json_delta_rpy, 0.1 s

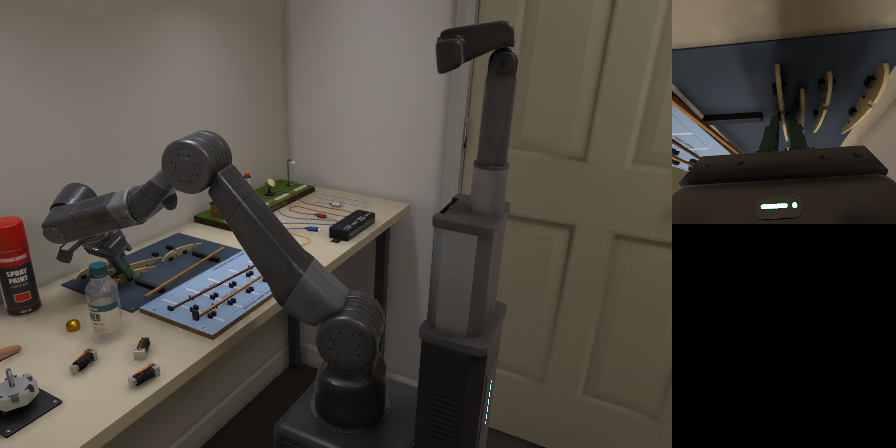R 678 12 25, -4 -42 -91, 100 -3 -3, 13. Base. Camera -333 798 617, 44 -82 -37, -88 -48 1

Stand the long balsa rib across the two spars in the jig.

{"arm": {"position": {"x": -0.1, "y": 0.0, "z": -0.6}, "grip": 0.08}}
